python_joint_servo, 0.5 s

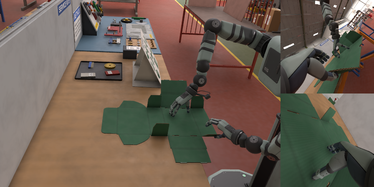R joints 107 13 35 104 18 28 -32, 506 -56 14, 1 2 -100, 92 39 2, 81, tips 13 -10 103, 18 89 104, 3 90 105, -11 90 102. L joints 90 54 14 116 -62 -6 -116, 402 148 62, 42 -56 -71, -43 57 -70, 50, tips 12 -8 104, 18 -70 105, 4 -70 105, -10 -70 102. Torso joints 785. Base. Camera 830 1033 747, -8 -87 -49, -100 5 7
right.servo_j([1.864, 0.226, 0.612, 1.816, 0.311, 0.486, -0.552])
right.gripper.move(0.081)
right.move_thumb(0.013, -0.010, 0.103)
right.move_index(0.018, 0.089, 0.104)
right.move_middle(0.003, 0.090, 0.105)
right.move_ring(-0.011, 0.090, 0.102)
left.servo_j([1.576, 0.949, 0.246, 2.021, -1.079, -0.108, -2.026])
left.gripper.move(0.050)
left.move_thumb(0.012, -0.008, 0.104)
left.move_index(0.018, -0.070, 0.105)
left.move_middle(0.004, -0.070, 0.105)
left.move_ring(-0.010, -0.070, 0.102)
torso.move(0.785)
base.move(0.000, 0.000, 0.000)

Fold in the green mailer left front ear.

right.servo_j([1.847, 0.215, 0.610, 1.785, 0.321, 0.435, -0.552])
right.move_thumb(0.013, -0.011, 0.104)
right.move_middle(0.005, 0.089, 0.107)
right.move_ring(-0.010, 0.090, 0.102)
left.servo_j([1.535, 0.799, 0.357, 2.115, -1.073, 0.107, -2.093])
left.gripper.move(0.047)
left.move_thumb(0.013, -0.011, 0.104)
